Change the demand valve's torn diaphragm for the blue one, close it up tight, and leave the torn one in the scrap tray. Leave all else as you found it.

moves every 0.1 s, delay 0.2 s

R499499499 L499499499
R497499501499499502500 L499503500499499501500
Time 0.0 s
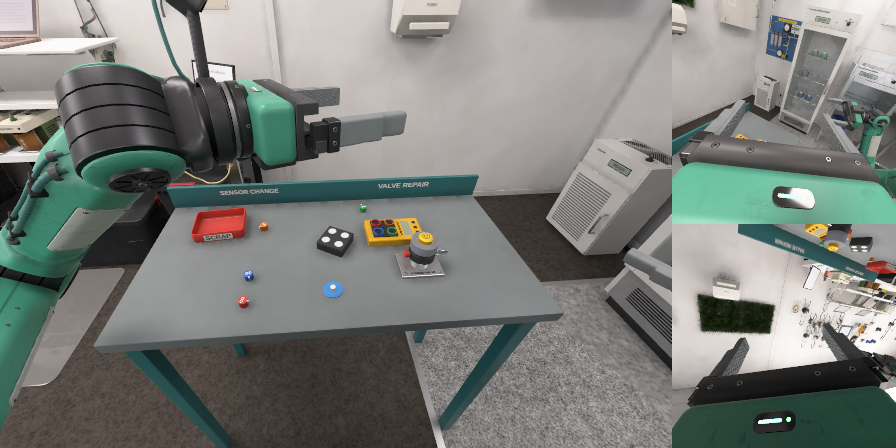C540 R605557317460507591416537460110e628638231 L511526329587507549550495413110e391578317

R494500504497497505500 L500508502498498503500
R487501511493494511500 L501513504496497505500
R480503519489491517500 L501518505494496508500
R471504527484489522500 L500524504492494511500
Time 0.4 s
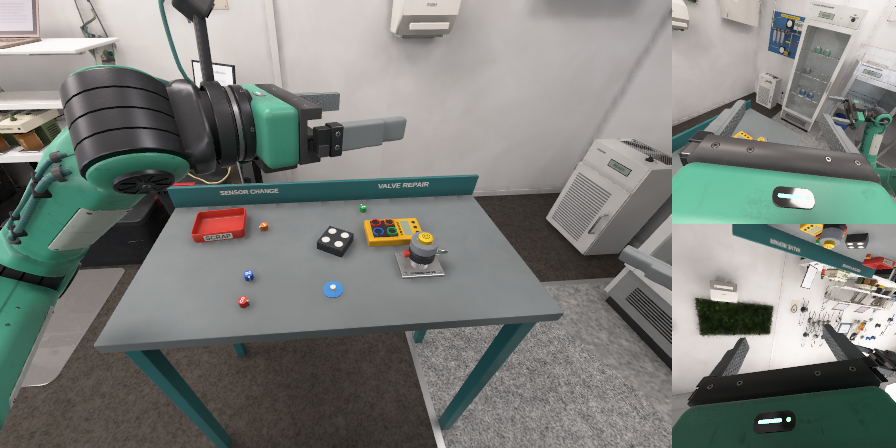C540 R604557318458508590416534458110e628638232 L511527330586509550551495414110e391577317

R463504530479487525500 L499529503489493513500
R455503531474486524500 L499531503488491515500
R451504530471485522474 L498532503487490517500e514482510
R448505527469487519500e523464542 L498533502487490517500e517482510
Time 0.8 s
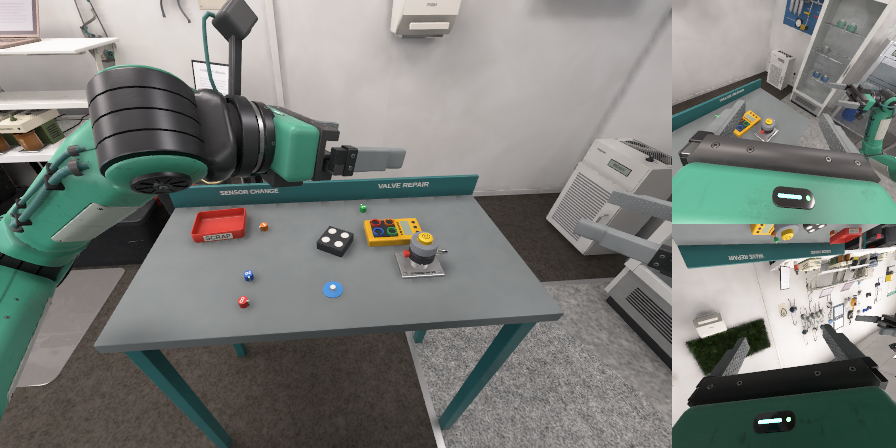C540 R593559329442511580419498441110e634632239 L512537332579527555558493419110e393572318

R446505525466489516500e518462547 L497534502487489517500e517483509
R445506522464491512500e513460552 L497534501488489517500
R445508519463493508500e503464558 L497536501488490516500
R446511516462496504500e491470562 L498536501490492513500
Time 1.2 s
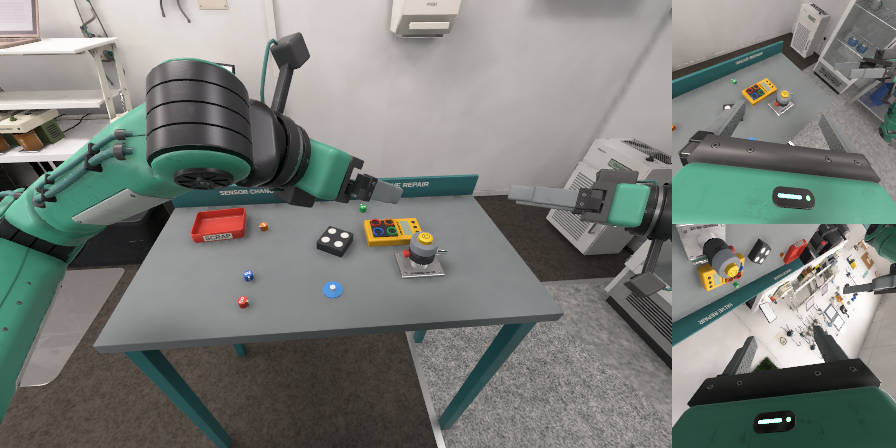C540 R568561342421526556441444442084e644618256 L511553334558558557573495432110e399565322

R449513514461499499500e481475564 L498534502494494509500
R453516511462503495500e474478561 L498532502497497505500
R458518509463507492500 L500531501
R465521509465511489500 L501527501
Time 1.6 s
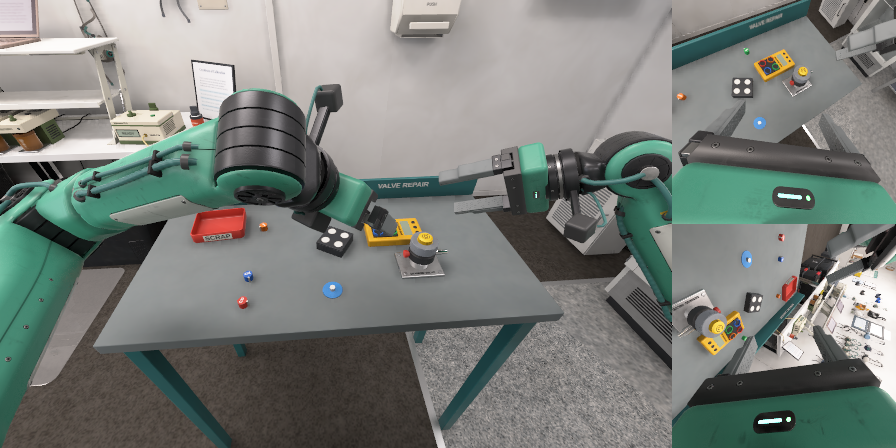C540 R546566349418548532445419479084e641605280 L511568335541573555580500440110e405563325

R474522509467515486500 L501522501
R482523508469518484500 L500517501
R490523509472521483500 L500514500
R498523510476524482500 L500511499
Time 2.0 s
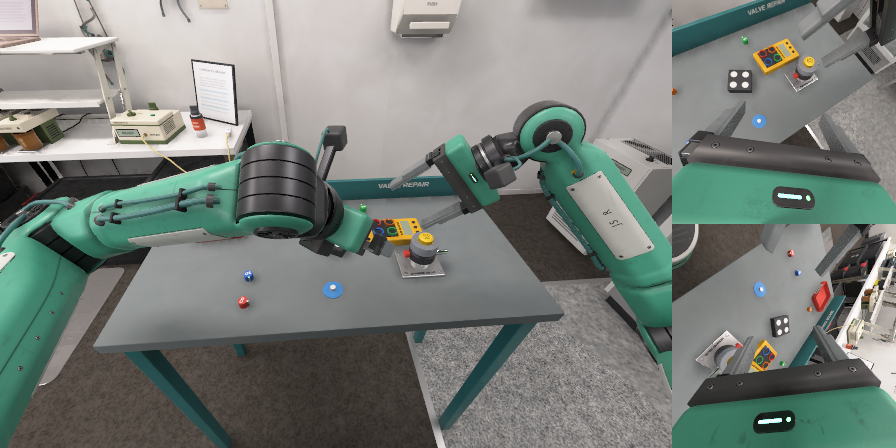C540 R533575353433572515433432528084e630596300 L512579336540574554580500440110e405570324

R505522511479527481500 L500509499
R512520511482529480500e493472515 L499505499500499500500
R518517512484530480500e503458510
R525514512487531481500e508454505 L500499499500500500500
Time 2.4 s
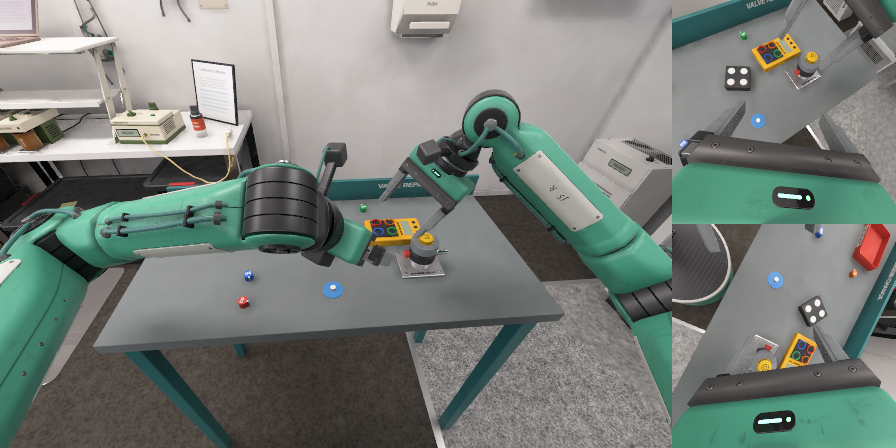C540 R533585358458591506437467570084e622588311 L512584336540574554580500440110e404573323

R529511512490531482500e506458503
R529508511493529484500e504461502
R526504509496524486500e504467500
R520502506498517490500e500479501
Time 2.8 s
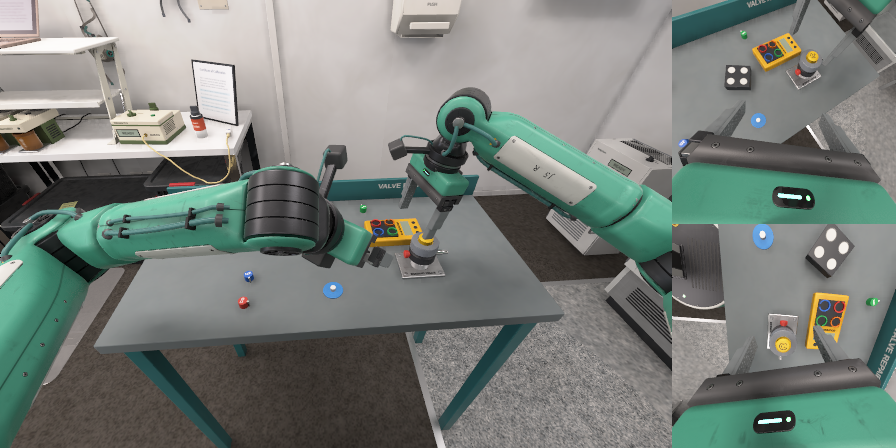C540 R542591363483599502465492593084e624571313 L512585336540574554580500440110e404574323

R512500503499511494500e500487501
R506500501500506497500e499493501
Re498497501
hold
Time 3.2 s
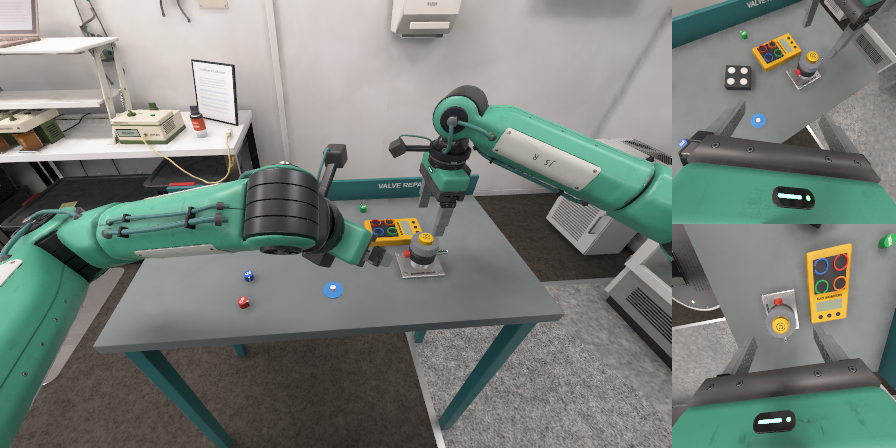C540 R551592367499600500493500600084e626560313 L512584336540574554580500440110e404573323

hold
R499499499500500500500
hold
R499499498 L499499498
R499498498
R499498498 L499498498
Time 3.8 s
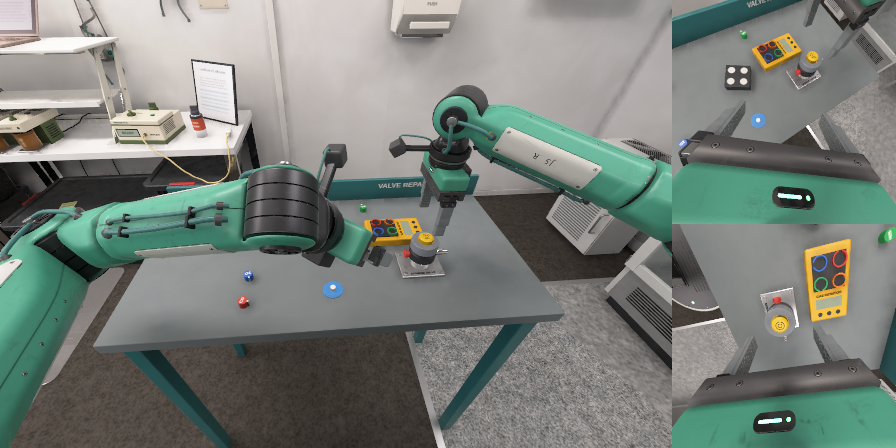C540 R551592367500600500493500600084e626559313 L512584336540574554580500440110e404573323

hold
hold
R499500499
R499507497
R499515496500500500490
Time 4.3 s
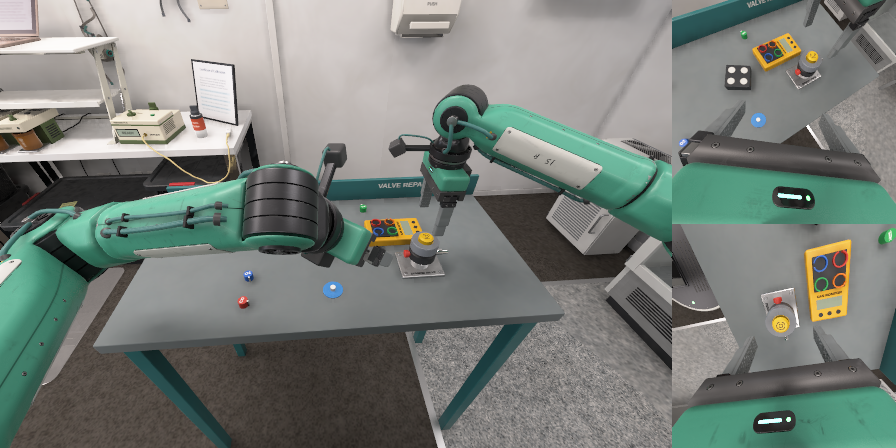C540 R551592366500600500493500600084e626559313 L512584336540574554580500440110e404573323

R499525496
R499531496
R499529496 L499500499
R500523498
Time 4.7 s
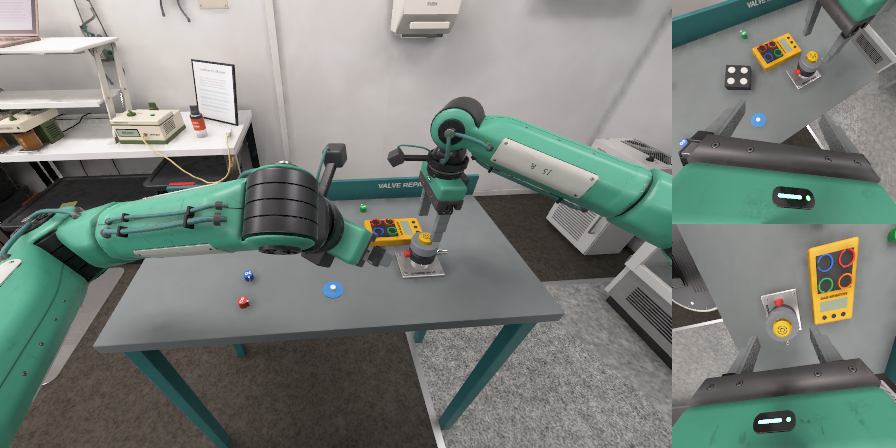C540 R551598366500600500493500600074e627562312 L512584336540574554580500440110e404573323

R500515499
R500509499
R499503499
hold
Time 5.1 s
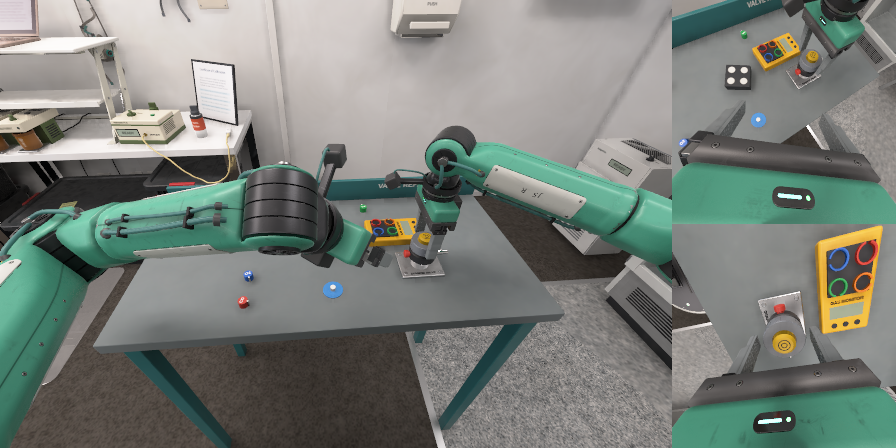C540 R551609365500600500493500600074e627567311 L512584336540574554580500440110e404573323

hold
R500499499500500500474
hold
hold
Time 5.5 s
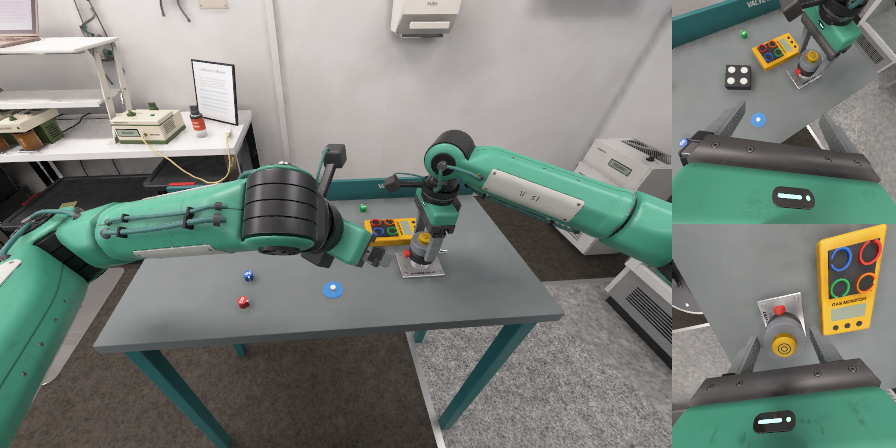C540 R551610365500600500493500600074e627567311 L512584336540574554580500440110e404573323

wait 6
R500498498
hold
hold
hold
R500498498500486500500
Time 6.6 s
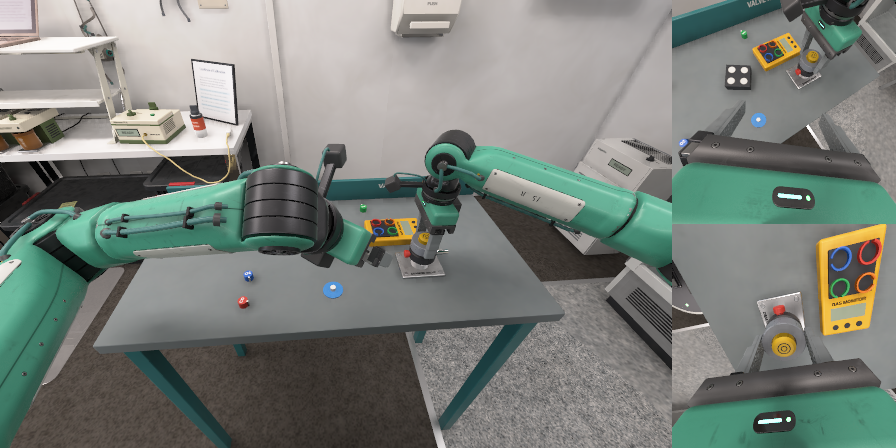C540 R551610365500600500493500600059e628567311 L512584336540574554580500440110e404573323

R500498498500471500500
R500498498500457500500
R500498498500449500500
R500498498501445500500
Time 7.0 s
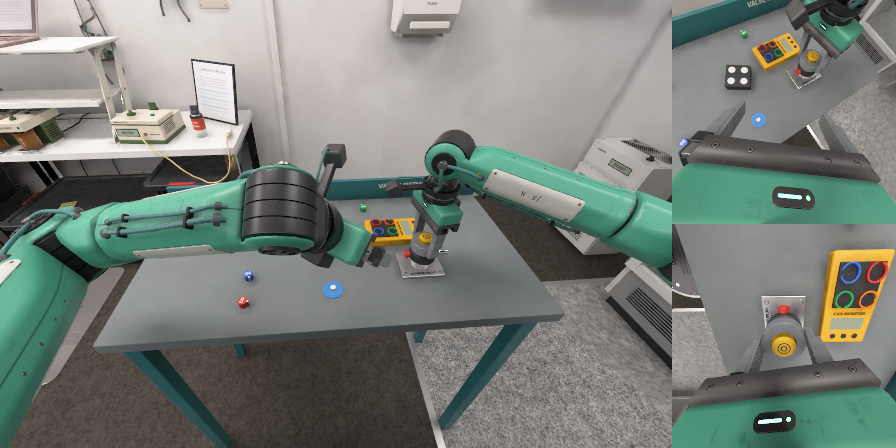C540 R551610365500600500468500595059e628567311 L512584336540574554580500440110e404573323

R500498499501444500500e499497501
R500498499501444500500
R499498499501445500500
R499498499501445501500
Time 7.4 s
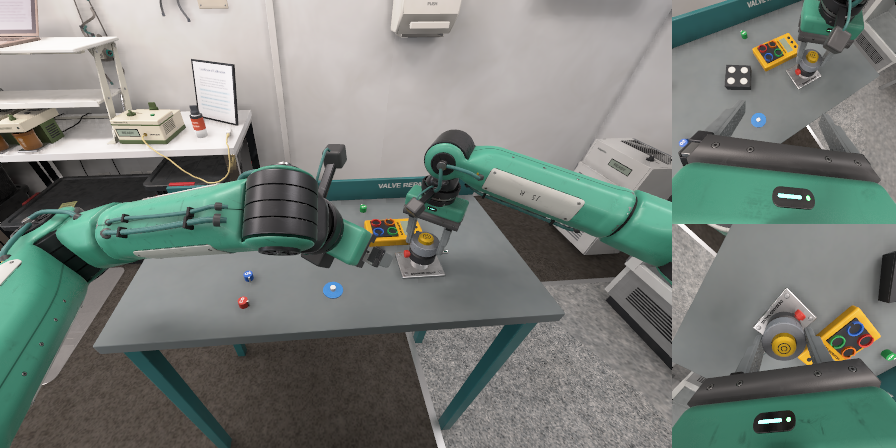C540 R551610365500600500415500553059e627567311 L512584336540574554580500440110e404573323

R499498499501445501500
R499498499501445501500
R499498499501445501500e499497501
R499498499500445501500
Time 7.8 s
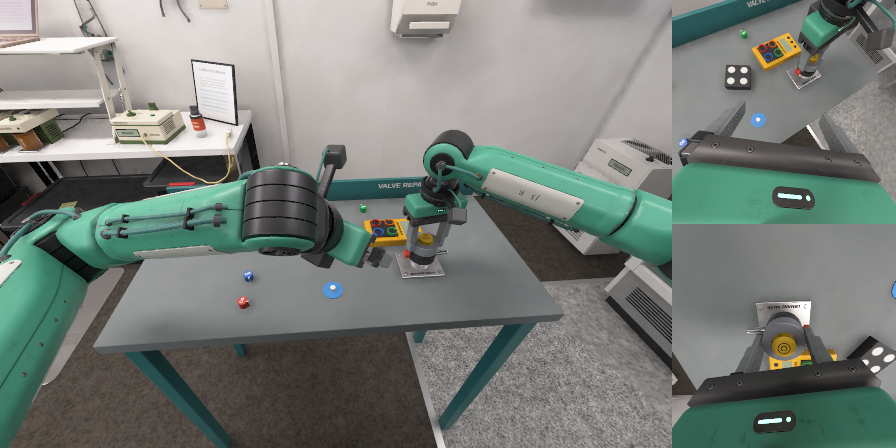C540 R551610365501600500403501477059e627567311 L512584336540574554580500440110e404573323

R499498499500445501500
R499498498500445501500
R499498498500445501500
R499498498500445501500
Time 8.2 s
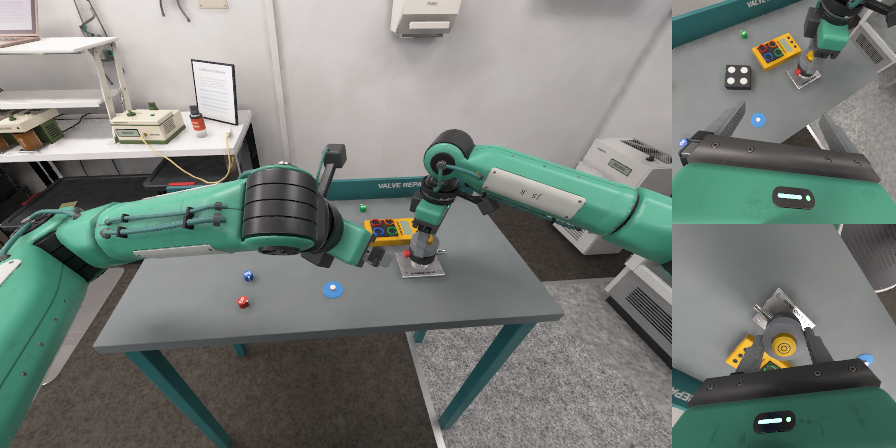C540 R551610365501600500457501410059e627565311 L512584336540574554580500440110e404573323

R498498498500445501500
R498498498500445501500e499498501
R498498498500444501500
R499498498500445501500
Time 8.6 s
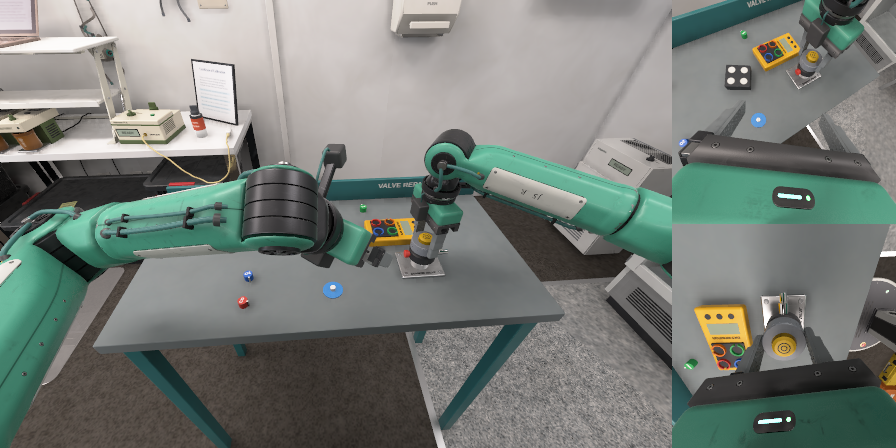C540 R551610365500600500534500406059e628566311 L512584336540574554580500440110e404573323

R499498498500445501500
R499498498501445501500
R499498498501445501500
R499498498501445501500e500498500
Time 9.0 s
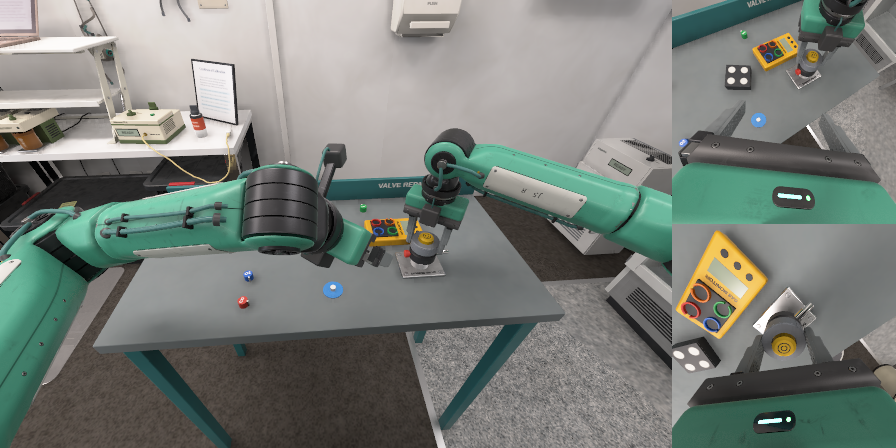C540 R551610365500600500591500459059e628565311 L512584336540574554580500440110e404573323

R499498498500447501500
R499498498500458501500
R499498498500472501500
R499498498500486501500
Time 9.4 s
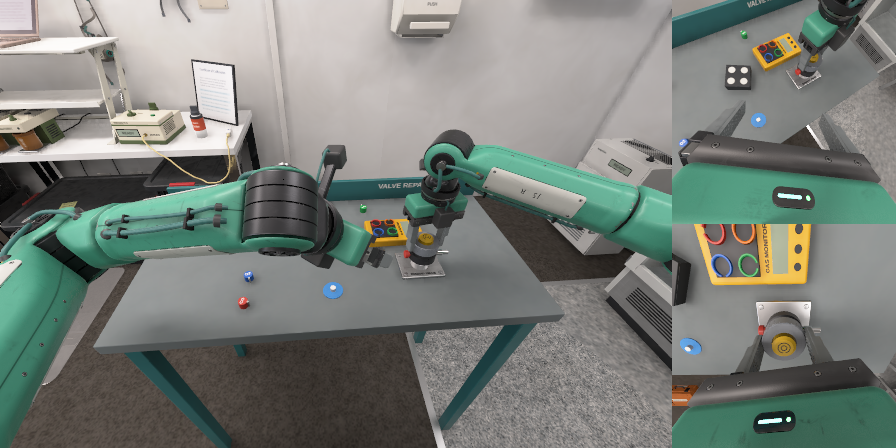C540 R551610365501600500594499533059e628564311 L512584336540574554580500440110e404573323

hold
hold
R499498498500502501513
R499498498500506501500
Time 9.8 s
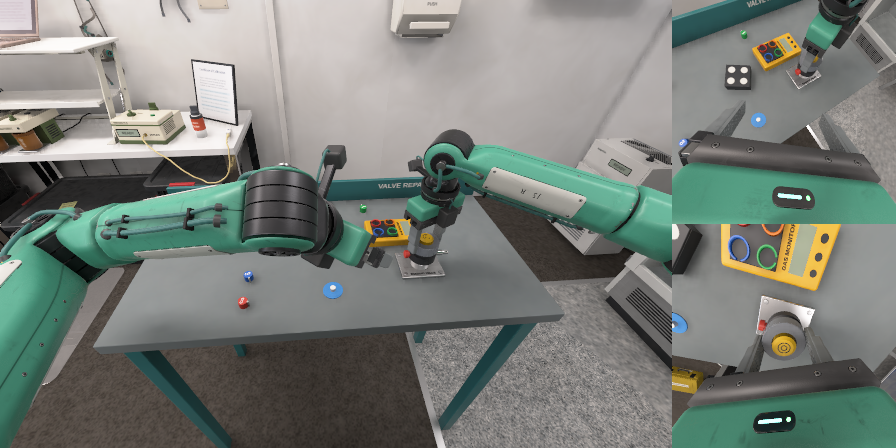C540 R551610365501600500587499550059e628564311 L512585336540574554580500440110e404573323

R500499498500524501500
R500500498499544500500
R500499499499554500500
R499499499499556500500e499499501
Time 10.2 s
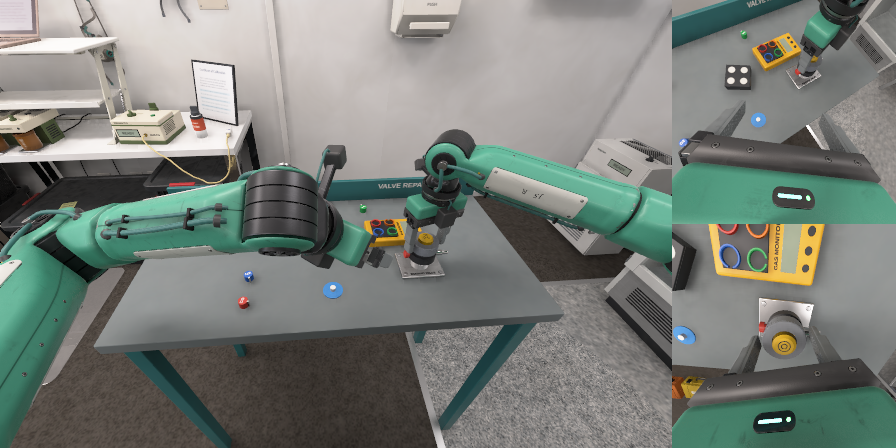C540 R551610365500600501593500537072e628565311 L512584336540574554580500440110e404573323

R499499499500557500500
R499499499500558500500
R499499499500557500500
R500499499499557500500
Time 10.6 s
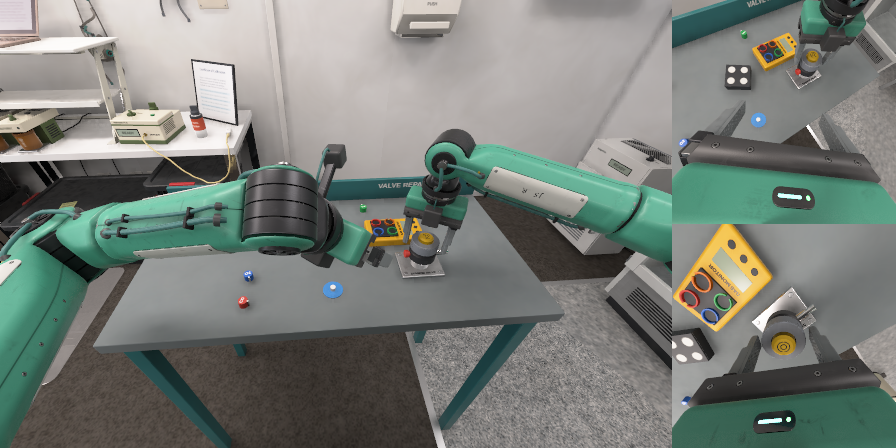C540 R551609365500600500587500450072e628564311 L512584336540574554580500440110e404573323

R500499499499557500500
R499499499500557500500
R499499499500557499500e499499501
R499499499500557499500
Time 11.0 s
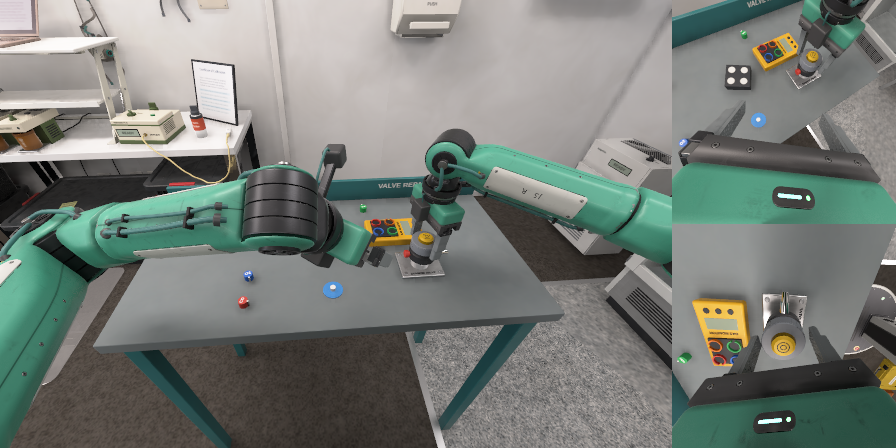C540 R551610365500600500522500402072e628565311 L512584336540574554580500440110e404573323

R499498499500557500500
R499499499500557500500
R500499499499557500500
R500499499499557500500
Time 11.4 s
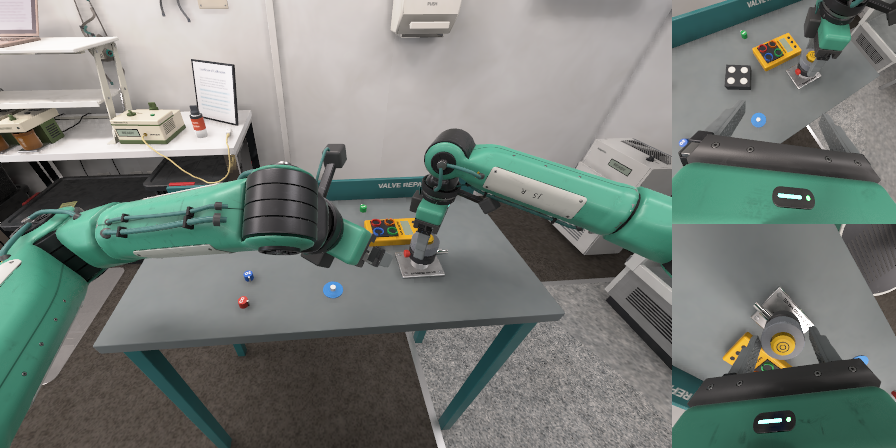C540 R551609365500600500443500418072e628565311 L512584336540574554580500440110e404573323

R500499499500557500500e500499500
R500499499500555499500
R499499499500546499500
R499499499500535500477
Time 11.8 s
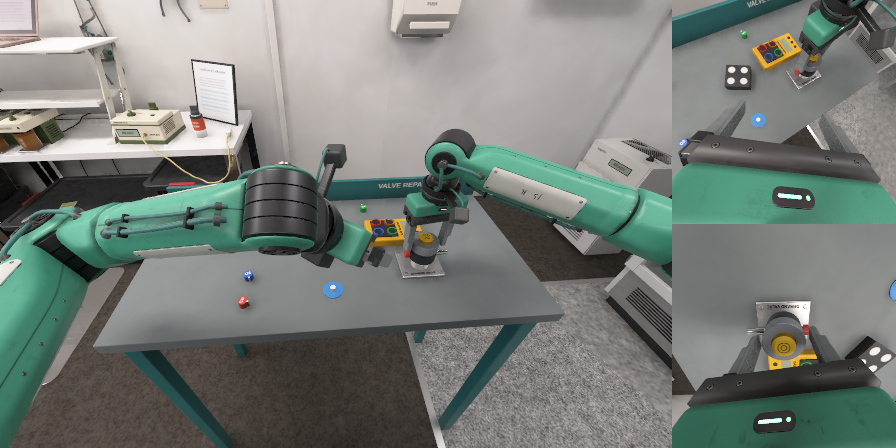C540 R551610365500600500401500485072e628566311 L512584336540574554580500440110e404573323

R499499499500519500500
R500499499
hold
R499499499500497500500
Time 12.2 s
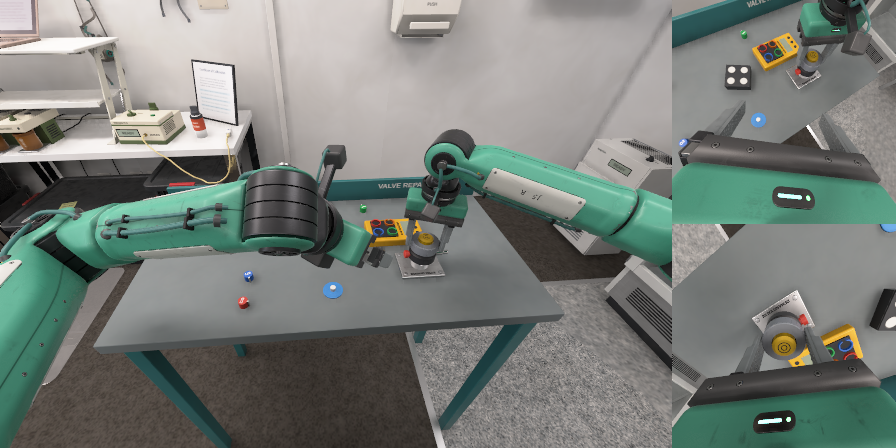C540 R551610365500600500404500527059e628566311 L512584336540574554580500440110e404573323

R499499499500486500500
R499499499500472500500
R499499499500459500500
R499499499500450500500
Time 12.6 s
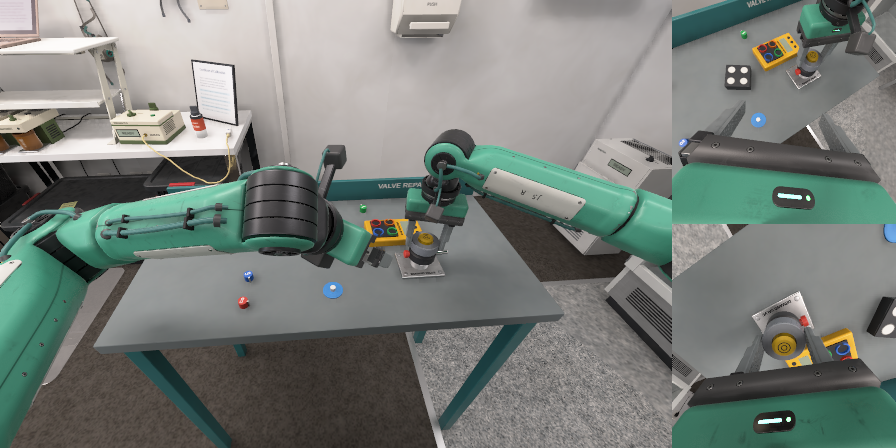C540 R551610365500600500401500514059e628566311 L512584336540574554580500440110e404573323

R499499499501447500500
R499499499501446500500
R499499499501446501500
R499499499500445501500e499497501
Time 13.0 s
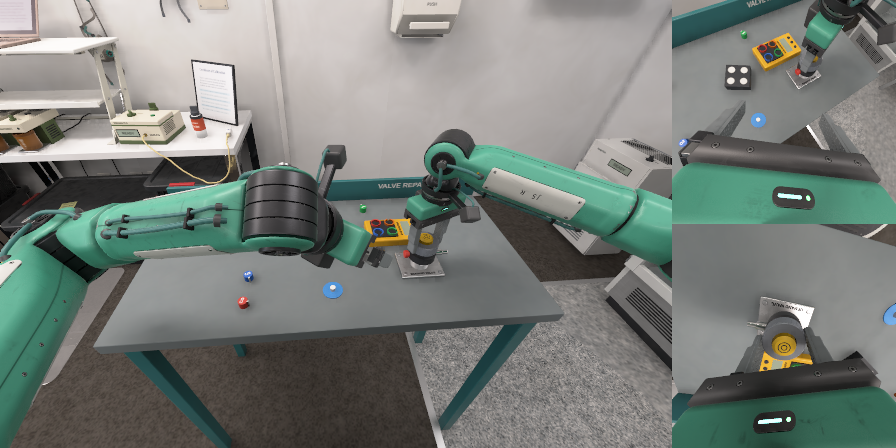C540 R551610365500600500416500446059e627566311 L512584336540574554580500440110e404573323

R499499499500445500500
R498499499500446500500
R498499498501446500500
R498499498501446501500
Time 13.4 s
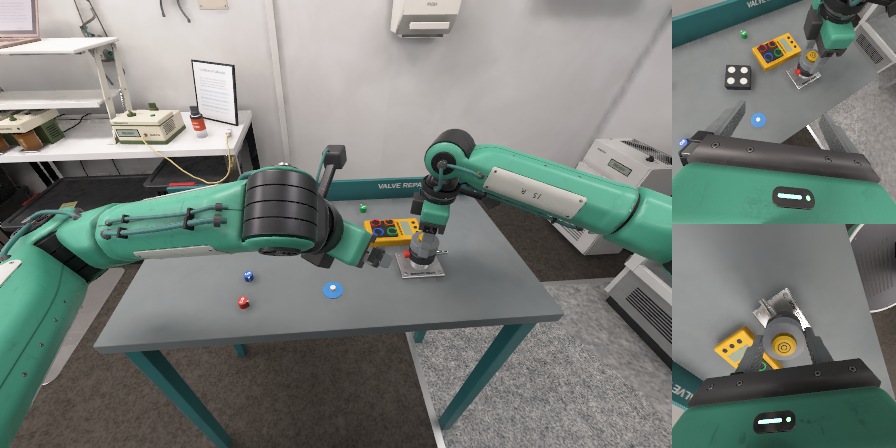C540 R551610365500600500479500402059e628565311 L512584336540574554580500440110e404573323

R498499498501445501500
R498499498501445501500
R498499498501445501500
R498499498501446501500e499497501
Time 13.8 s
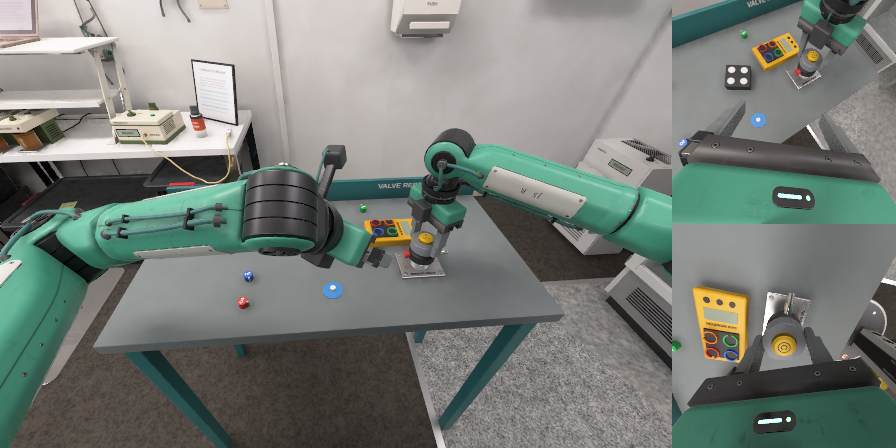C540 R551610365500600500545500411059e627565311 L512585336540574554580500440110e404573323

R498499498501446501500
R499499498501446501500
R499499498501445501500
R499499497500447501500
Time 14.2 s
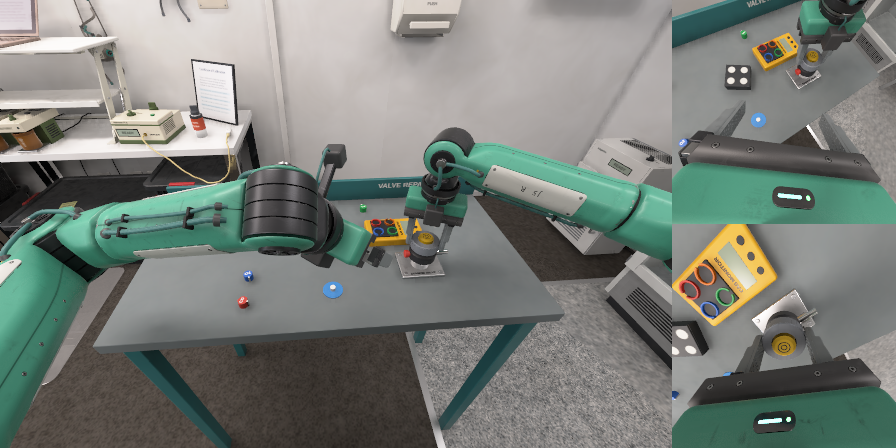C540 R551609365501600500598499478059e627564311 L512584336540574554580500440110e404573323

R499499497500459501500
R499499497500473501500
R499499497500486501500
hold
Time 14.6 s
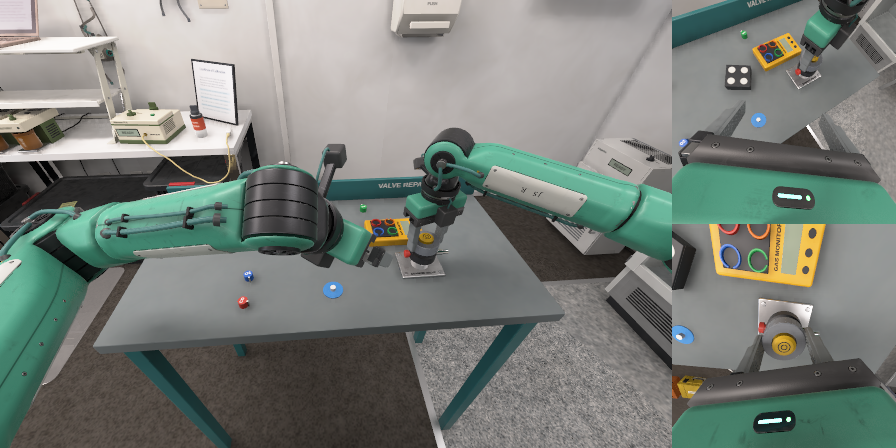C540 R551609365501600501591499542059e628564311 L512584336540574554580500440110e404573323

hold
R500499499500500500500
hold
hold
hold
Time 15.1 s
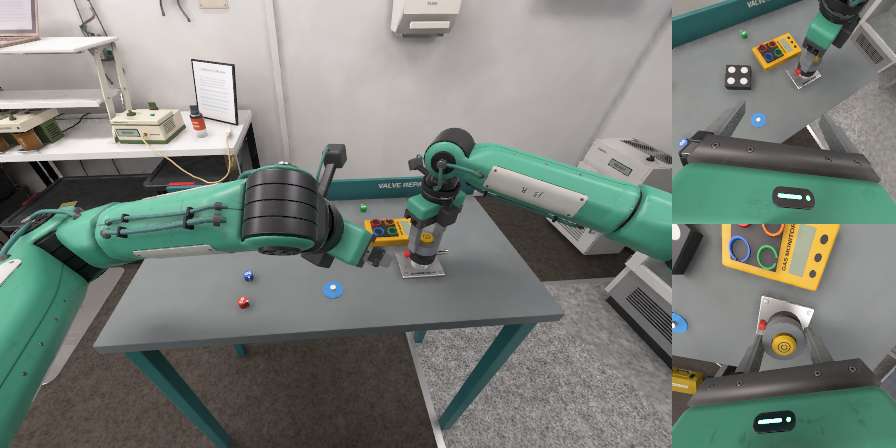C540 R551609365501600501587499550059e628564311 L512584336540574554580500440110e404573323

R500499498500502501513
R499499497499507501500
R499499497499525501500
R499499499499543500500
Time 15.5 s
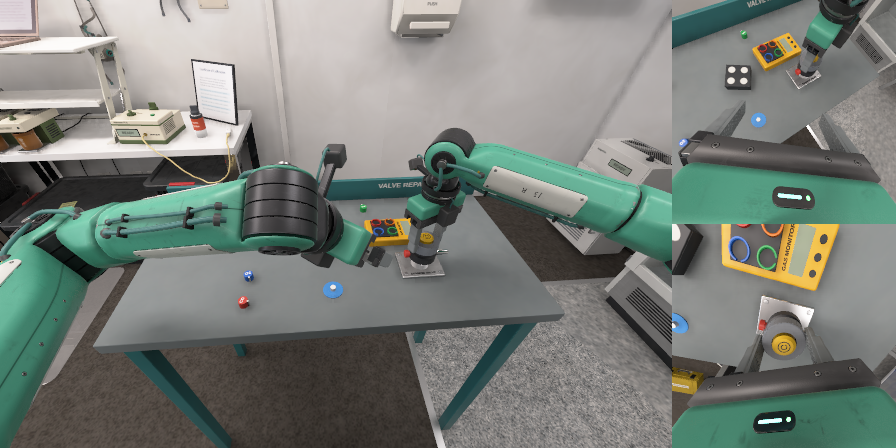C540 R551609365500600501588499548070e628564311 L512584336540574554580500440110e404573323

R500499499500554500500
R499499499500556500500
R500499499500557500500
R499499499499557500500
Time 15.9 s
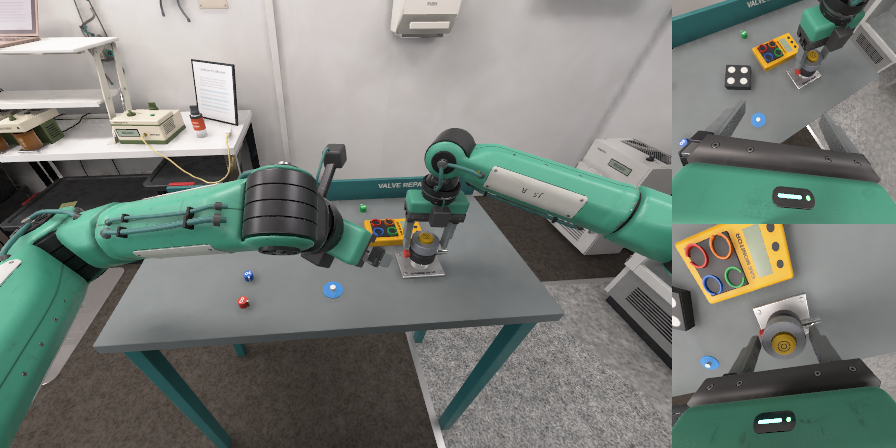C540 R551609365500600500599500488072e628565311 L512584336540574554580500440110e404573323

R499499499499557500500e499498501
R499499499500557500500
R500498499500557499500
R500499499500557500500
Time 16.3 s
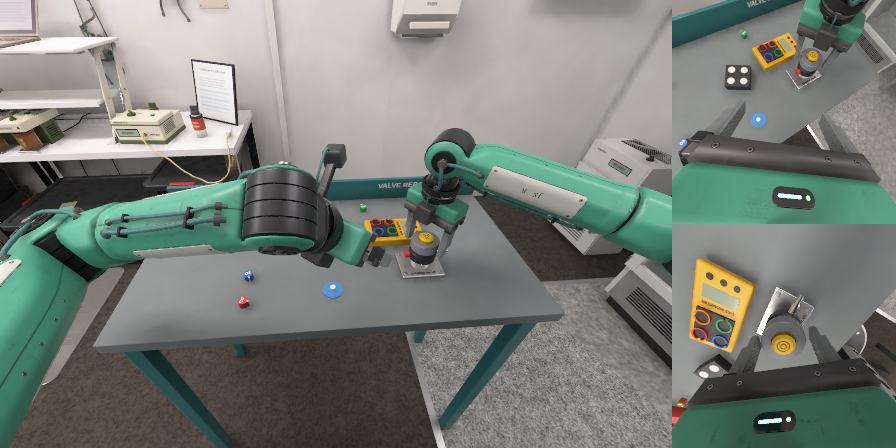C540 R551609365500600500559500419072e628565311 L512584336540574554580500440110e404573323

R499499499500557500500
R500499499500557500500
R499499499499557500500
R499499499499557500500
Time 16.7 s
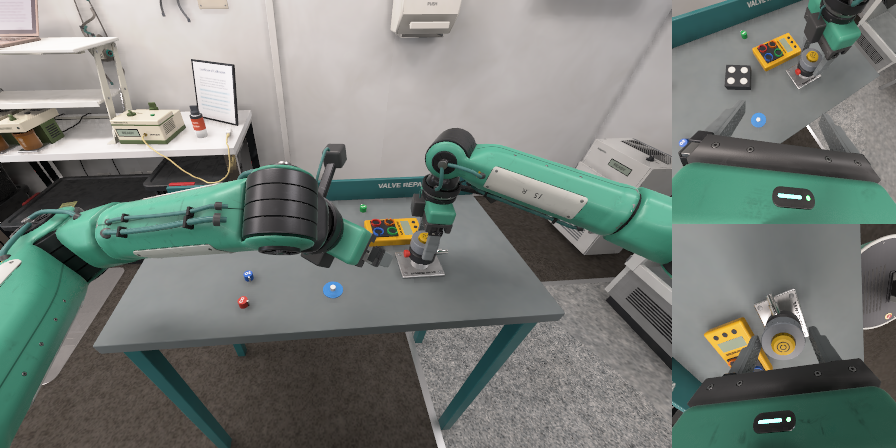C540 R551609365500600500481500402072e628565311 L512584336540574554580500440110e404573323

R499499499500557499500
R500499499500557499500
R500499499500557500500e500499500
R500499499500555500500
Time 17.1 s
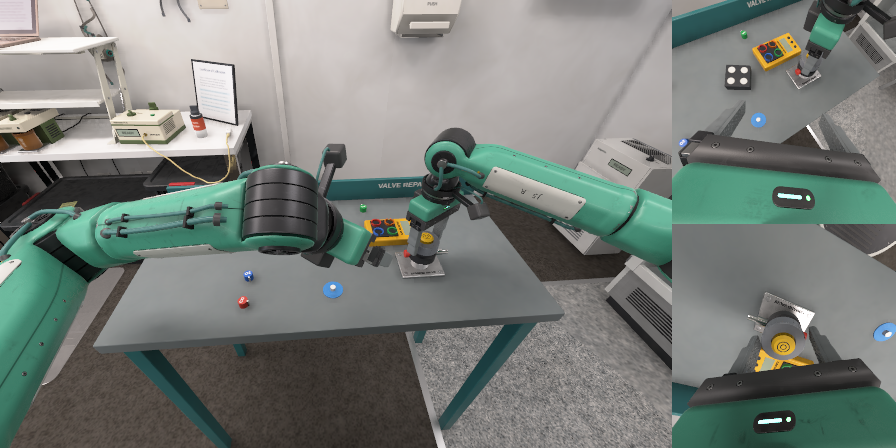C540 R551609365500600500415500447072e627567311 L512584336540574554580500440110e404573323

R500499499500547500500
R499499499499535500477
R499499499500519500500
hold
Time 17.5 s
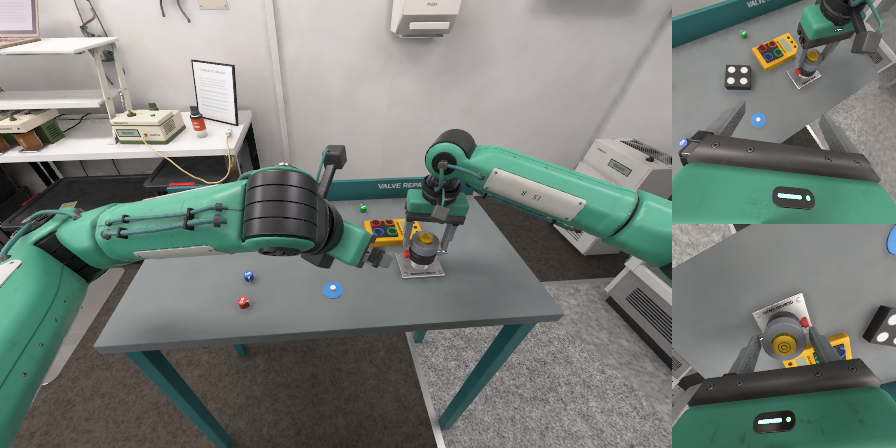C540 R551610365500600500401500517072e628567311 L512584336540574554580500440110e404573323

R499499499500500500500
R499499499500497500500
R499499499500486500500
R499499499500472500500
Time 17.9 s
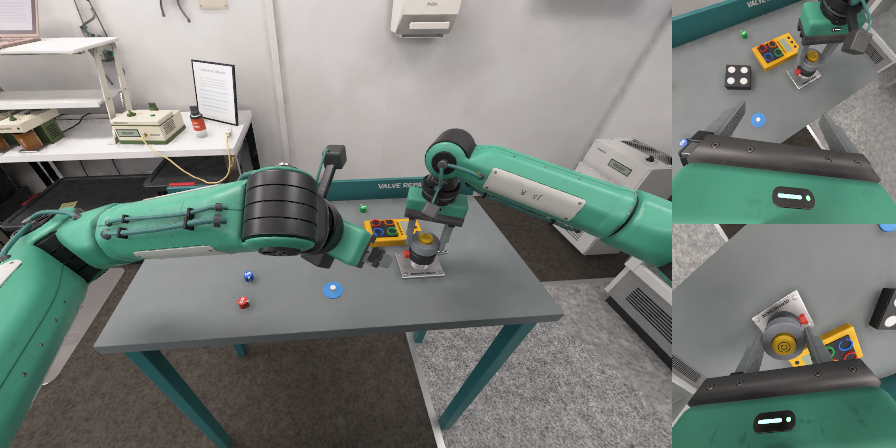C540 R551609365500600500404500527059e628567311 L512584336540574554580500440110e404573323

R499499499501459500500
R499499499501450500500
R499498499501446500500
R499498499501446500500
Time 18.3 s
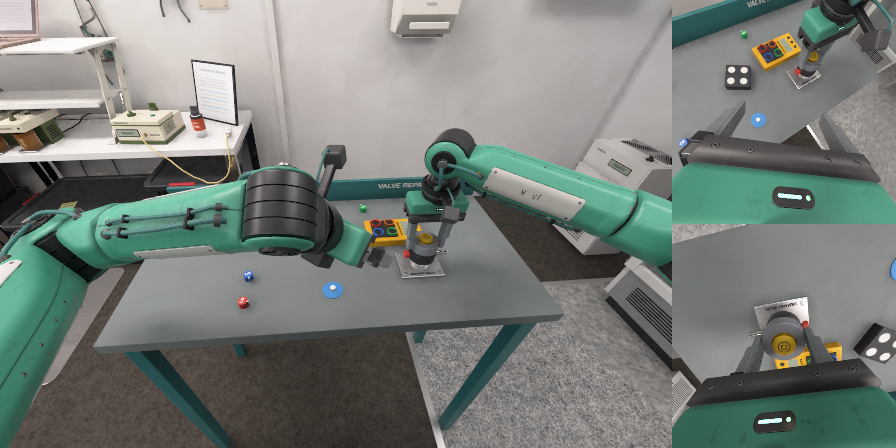C540 R551609365500600500402500482059e627567311 L512584336540574554580500440110e404573323

R499498499501446500500
R499498499501446500500e499497501
R499498499501445500500
R499498499501445501500
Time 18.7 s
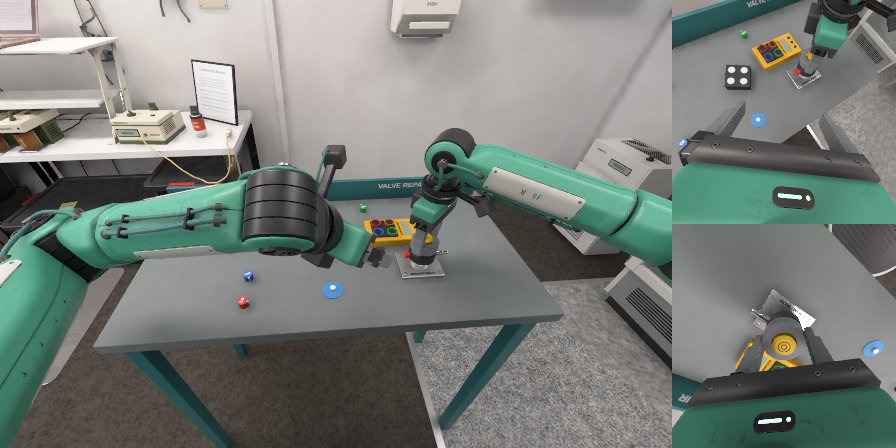C540 R551609365500600500443500418059e627567311 L512584336540574554580500440110e404573323

R498498499501446501500
R498498499501446500500
R498497499501445500500
R498497499501445501500
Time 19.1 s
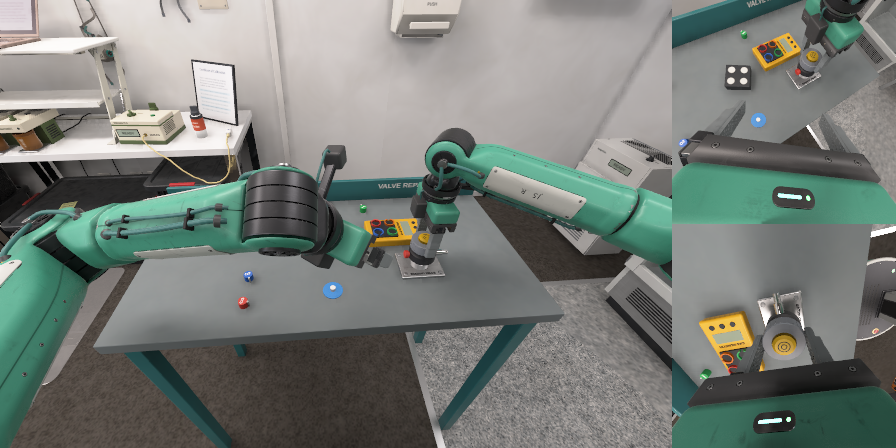C540 R551609365500600500517500401059e627566311 L512585336540574554580500440110e404573323

R498497499501446501500
R498497499501446501500e499497501
R499497499501445501500
R499497499501445501500
